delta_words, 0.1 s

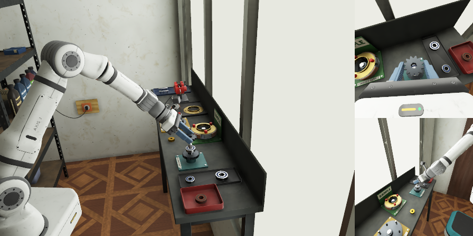R 17 578 1048, 71 70 -8, -12 0 -99, 52. Camera 700, -2 43 90, 100 5 0

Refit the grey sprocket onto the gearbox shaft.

R down 14 tipaway 0 close 10
